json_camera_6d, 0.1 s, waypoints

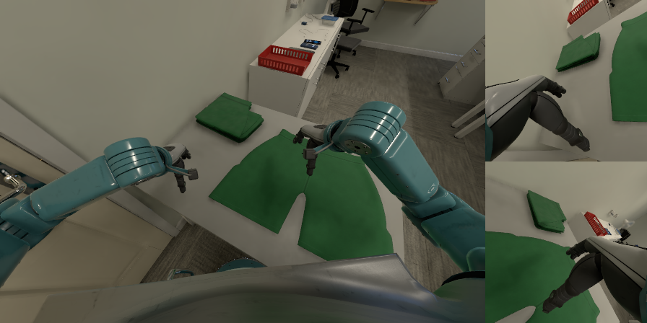R 179 -20 479, 0 58 81, -10 -81 58, 96, tips 15 -12 123, 21 106 124, 4 106 125. L -176 30 492, 0 58 81, 10 81 -58, 96, tips 15 12 123, 21 -106 124, 4 -106 125. Base. Head -6 54. Camera 586, 0 -58 -81
{"right": {"position": [0.179, -0.020, 0.479], "rotation": [-0.995, 0.081, -0.058, -0.099, -0.808, 0.581], "gripper": 0.096, "thumb": [0.015, -0.012, 0.123], "index": [0.021, 0.106, 0.124], "middle": [0.004, 0.106, 0.125]}, "left": {"position": [-0.176, 0.030, 0.492], "rotation": [0.995, -0.082, 0.058, 0.101, 0.807, -0.582], "gripper": 0.096, "thumb": [0.015, 0.012, 0.123], "index": [0.021, -0.106, 0.124], "middle": [0.004, -0.106, 0.125]}, "base": [0.000, 0.000, 0.000], "head": [-0.100, 0.948]}

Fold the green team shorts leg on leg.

{"right": {"position": [0.179, -0.010, 0.491], "rotation": [-0.995, 0.081, -0.058, -0.100, -0.808, 0.580], "gripper": 0.096, "thumb": [0.015, -0.012, 0.123], "index": [0.021, 0.106, 0.124], "middle": [0.004, 0.106, 0.125]}, "left": {"position": [-0.176, 0.040, 0.504], "rotation": [0.995, -0.081, 0.058, 0.100, 0.808, -0.580], "gripper": 0.096, "thumb": [0.015, 0.012, 0.123], "index": [0.021, -0.106, 0.124], "middle": [0.004, -0.106, 0.125]}, "base": [0.000, 0.000, 0.001], "head": [-0.094, 0.948]}
